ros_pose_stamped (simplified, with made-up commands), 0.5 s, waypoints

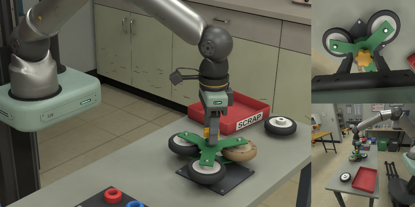R 675 60 104, 0 0 -100, -73 68 0, 50. Camera 1284 -805 662, -61 67 -42, 74 67 0
pose: {position: {x: 0.6748, y: 0.0597, z: 0.1044}, orientation: {x: -0.400, y: 0.916, z: 0.001, w: 0.002}}
gripper: {position: 0.0498}

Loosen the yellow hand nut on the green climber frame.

pose: {position: {x: 0.6748, y: 0.0600, z: 0.1044}, orientation: {x: 0.122, y: 0.993, z: 0.001, w: 0.000}}
